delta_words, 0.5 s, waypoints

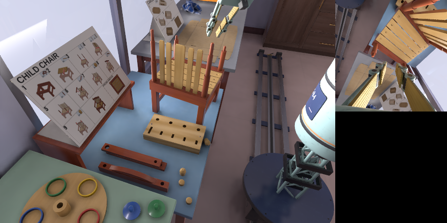R 212 386 920, -19 90 39, -98 -16 -12, 34. Base. Camera 819, 0 70 72, 100 0 0

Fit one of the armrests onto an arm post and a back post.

R left 101 up 103 near 46 tipaway 1 ccw 11 tipleft 10 B500500500
